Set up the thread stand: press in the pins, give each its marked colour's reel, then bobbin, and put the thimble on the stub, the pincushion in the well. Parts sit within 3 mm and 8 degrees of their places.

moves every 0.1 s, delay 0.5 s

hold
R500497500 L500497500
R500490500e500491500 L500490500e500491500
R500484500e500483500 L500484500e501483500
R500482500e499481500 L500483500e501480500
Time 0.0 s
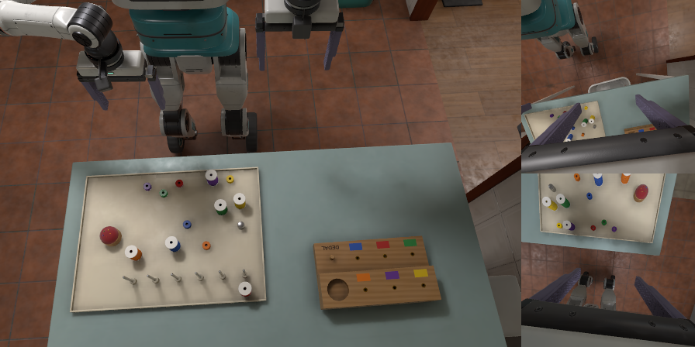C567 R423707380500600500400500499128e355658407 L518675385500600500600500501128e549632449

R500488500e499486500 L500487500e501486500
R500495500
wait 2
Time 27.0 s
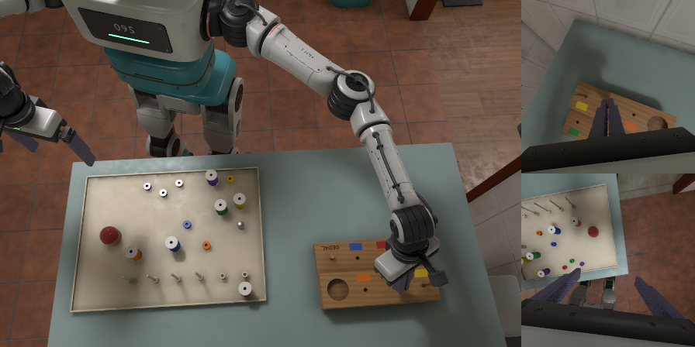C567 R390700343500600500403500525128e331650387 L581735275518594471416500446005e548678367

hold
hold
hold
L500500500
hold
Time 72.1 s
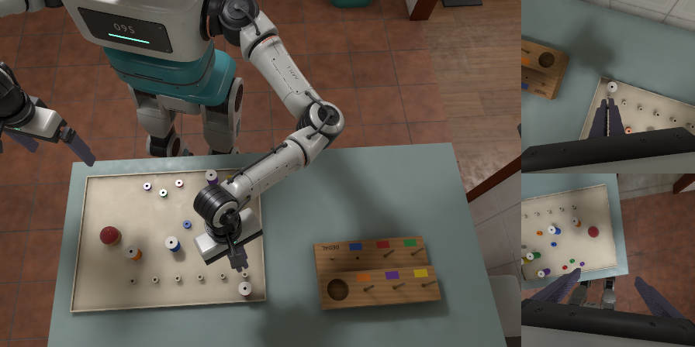C567 R390700343500600500403500525128e331650387 L495731288513596477414499448005e538684358

L555498506500495500500
L555499506500495499500
L555501505500495499500
L553505505500495499500
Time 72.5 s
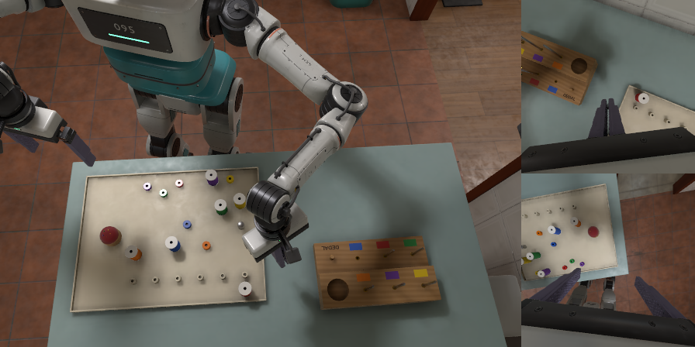C567 R390700343500600500403500525128e331650387 L520729290515597479418500442005e548682368

L548510505499496500500
L532514503499497500500
L516516502
L505511500
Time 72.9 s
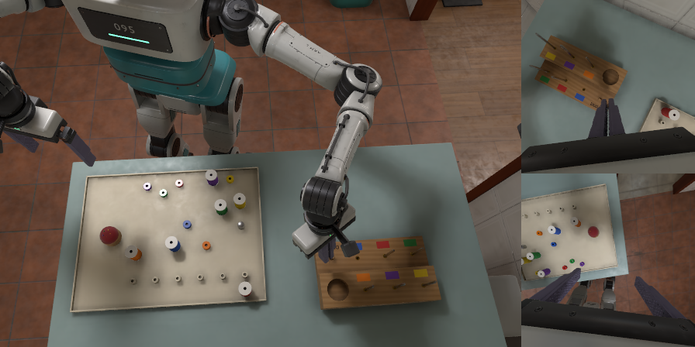C567 R390700344500600500403500525128e331650387 L544729293517597480423500436005e555680377

hold
hold
hold
hold
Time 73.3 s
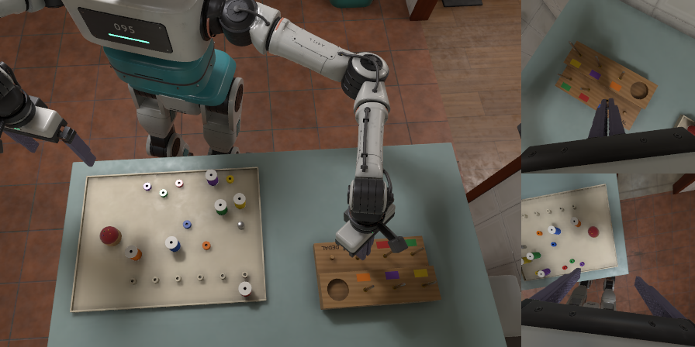C567 R390700344500600500403500525128e331650387 L561734294517597481426500432005e557680382

hold
hold
L499499500
hold
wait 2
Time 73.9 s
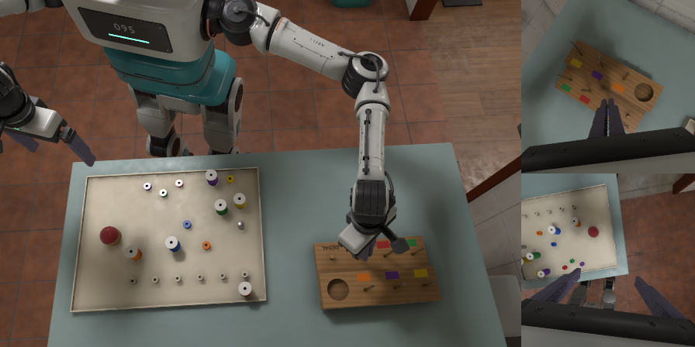C567 R390700343500600500403500525128e331650387 L562736294518596481426500432005e557680382

L500503500
L500507499
L500508499
L500507500
L500506501
L500506500
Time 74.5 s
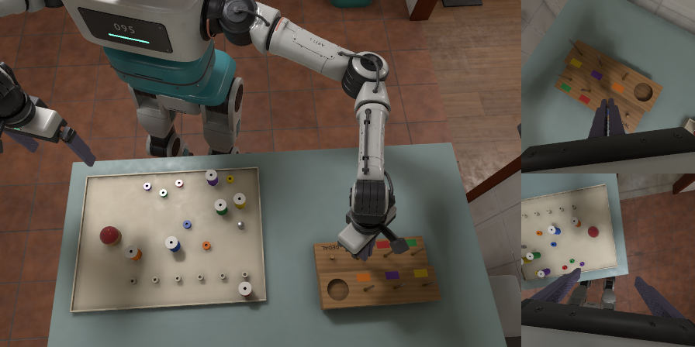C567 R390700344500600500403500525128e331650387 L562736294518596481426500432005e557680382

hold
hold
L500501500
hold
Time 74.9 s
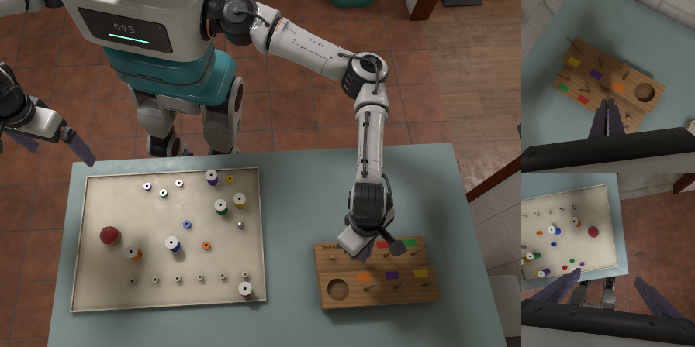C567 R390700344500600500403500525128e331650387 L562739294518596481427500432005e557681382

hold
L500504500
L500508500
L500510499
L500511499
L500512499
L500514500
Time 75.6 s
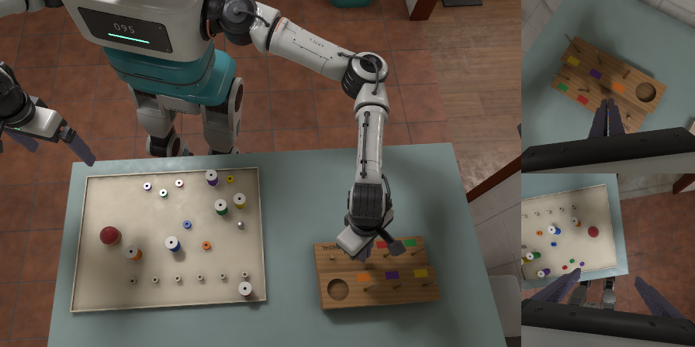C567 R390700344500600500403500525128e331650387 L562740294518596481426500432005e557681382

L500515499
L500514499
L500510499
L500505499
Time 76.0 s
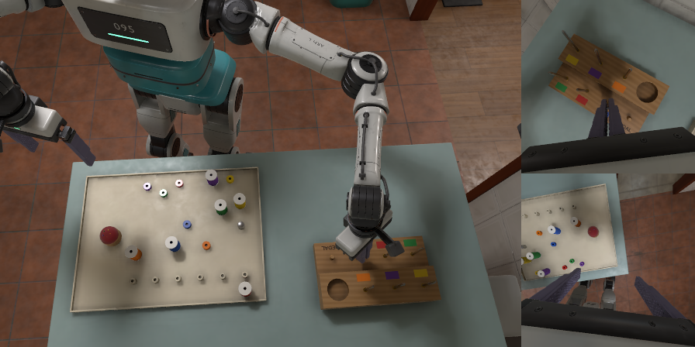C567 R390700344500600500403500525128e331650387 L562742294518596480427500432005e557681382

L500501499
L500498499
hold
L500497500
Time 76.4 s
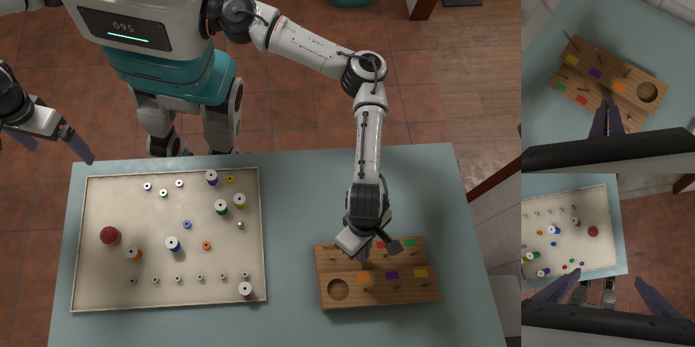C567 R389700344500600500403500525128e331650387 L562742294519596480427500432005e558681382

hold
hold
L500499500
hold
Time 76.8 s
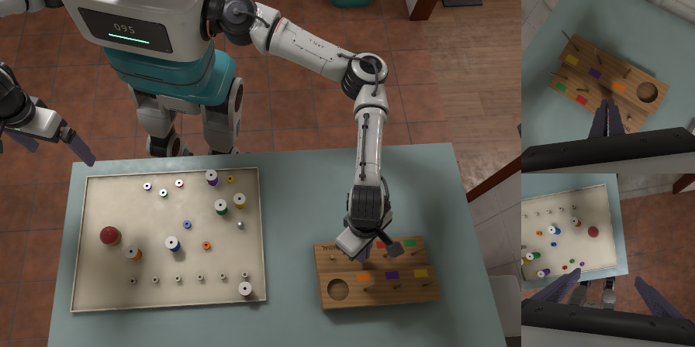C567 R390700343500600500403500525128e331650387 L562742294518597481426500432005e557681382

hold
hold
L500500500
hold
hold
hold
L500500500500500500515
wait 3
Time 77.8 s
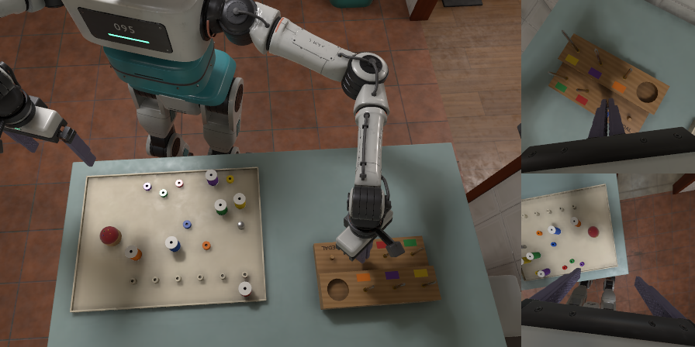C567 R390700344500600500403500525128e331650387 L562742294518597481426500432005e557681382

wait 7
L501500501
hold
hold
L500499500
L500489499
L500478499500500500526
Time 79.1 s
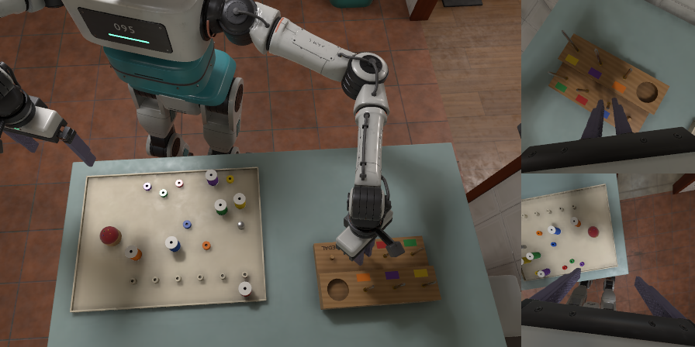C567 R390700343500600500403500525128e331650387 L562742294518597481427500432020e558681382

L499473500
L496474502
L487482507500497499500
L476490512499493498500
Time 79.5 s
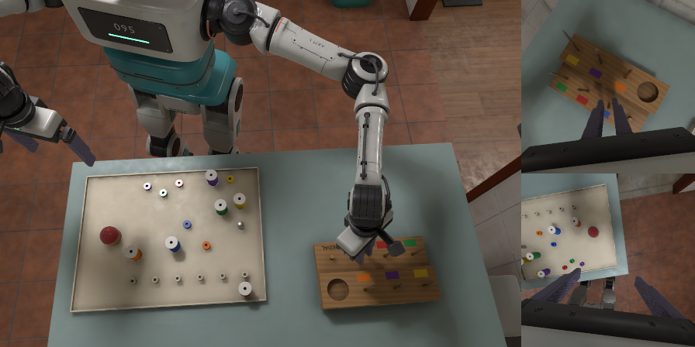C567 R390700343500600500403500525128e331650387 L562738294518596481426500432020e558681382

L465496518498491497500
L459500521498490496500
L456503522499489496500
L455505523499488496500
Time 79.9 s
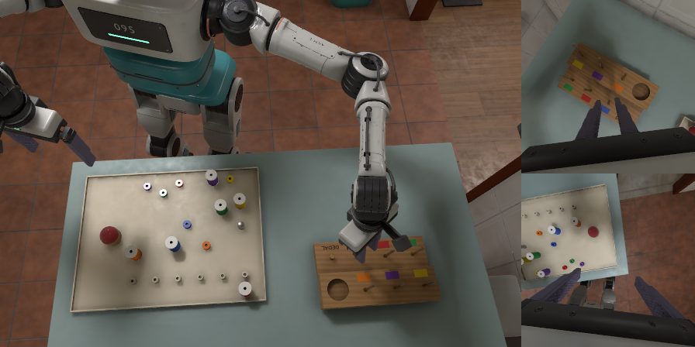C567 R390700343500600500403500525128e331650387 L559729296518596481428500431046e557679382

L455506523498489497500
L455506523498489497500
L455506523499489497500
L455507522499488496500e482507473
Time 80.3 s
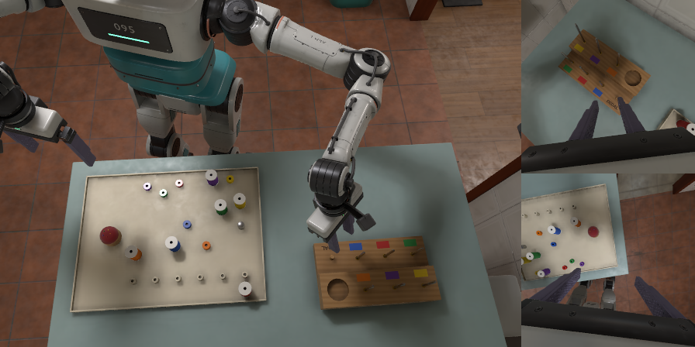C567 R390700344500600500403500525128e331650387 L543729304527594481439502421046e558680383

L456507522499488497500e479497471
L456506522499489497500e477487470
L457506523499489497500e474480469
L457507523498489497500e469480468
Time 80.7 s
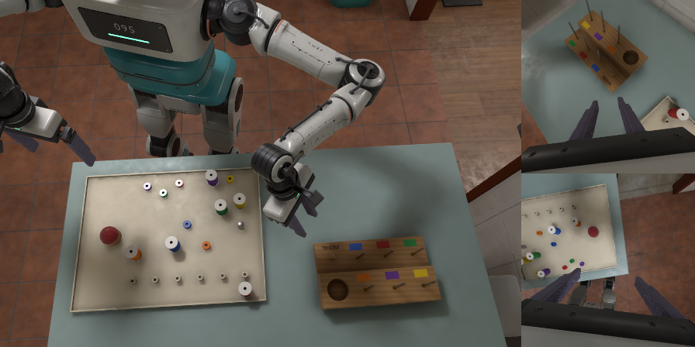C567 R390700344500600500403500525128e331650387 L523731314535592483453501412046e554683376

L459509522498489497500e466486469
Re499497501 L462511520499490497500e464489473
L474512514499493498500e474489482
L486511507e485493491
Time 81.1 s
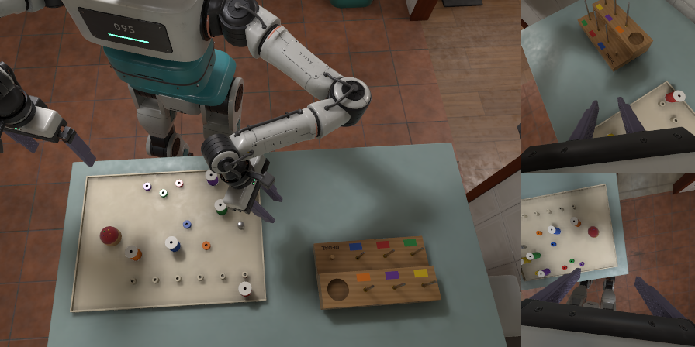C567 R390700344500600500403500525128e331650387 L502734325544589487471501404046e543679363

L495507502500498501500e494497497
L499504501e500498500
hold
hold
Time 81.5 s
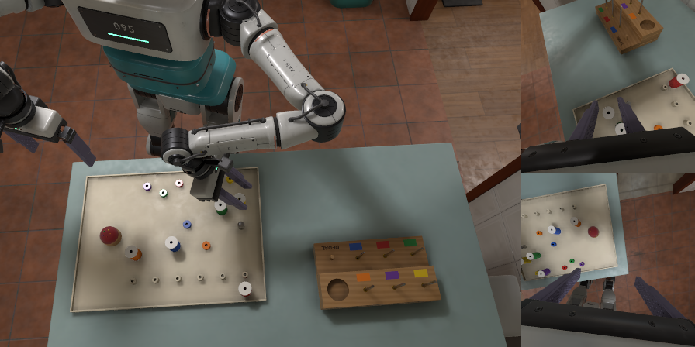C567 R390700343500600500403500525128e331650387 L488738332550586491482500402046e529673351

L499509500e498499499
L499518499501501500500e496497498
L500521499e493496497
L500518500500500500500e496496498
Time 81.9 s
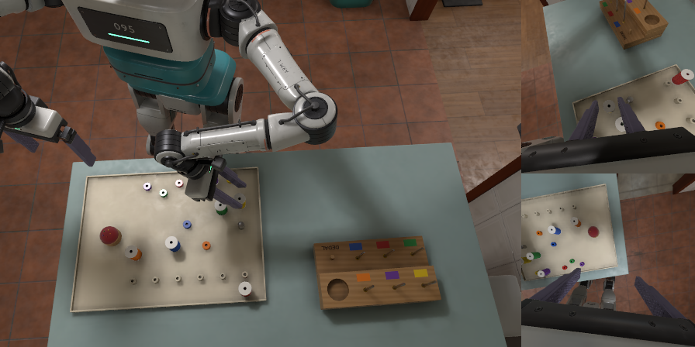C567 R390700343500600500403500525128e331650387 L487740333549587491484500401046e528672350

L500510500e498497499
hold
L500500500
L500500500500500500481
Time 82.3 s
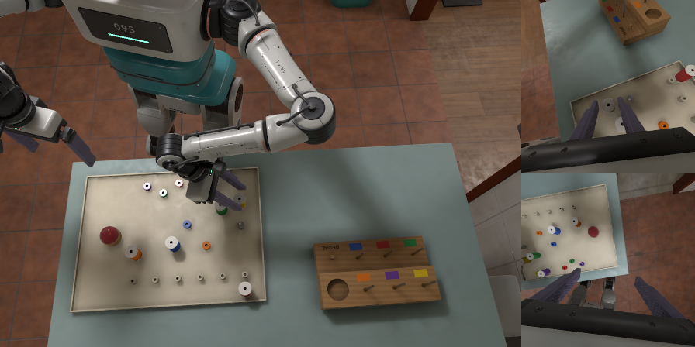C567 R390700343500600500403500525128e331650387 L487747333549587492483501402046e526671350

hold
hold
hold
hold
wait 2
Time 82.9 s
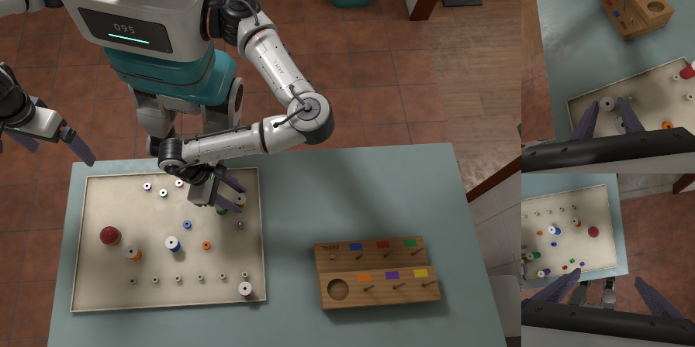C567 R390700343500600500403500525128e331650387 L487749333549587492483500401046e525670349

hold
L504493498500501500500e502492502
L510485495e507483506
L523481489500503500500e519483514
L535480483500505500500
L543480479500506500500
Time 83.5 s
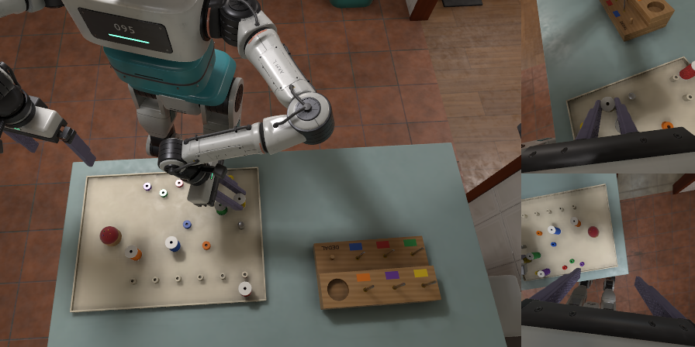C567 R390700344500600500403500525128e331650387 L487749333549587492483500401031e525670349

L545482478500506499500
L545484477500506499500
L545484477499506499500
L545485477499506499500
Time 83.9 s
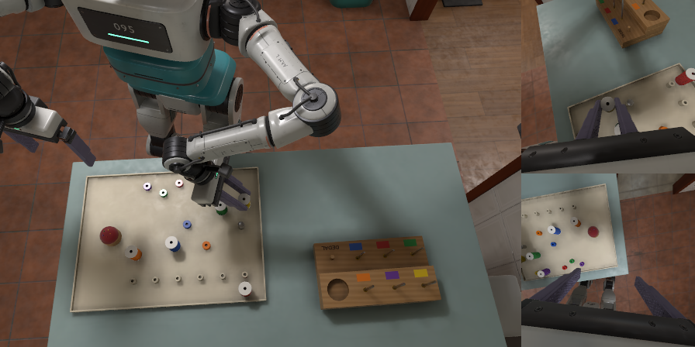C567 R390700343500600500403500525128e331650387 L496742328549587489478500402031e534665355

L546485477500506499500
L545485477500507500500
L545485477499507500500
L545485477499506499500
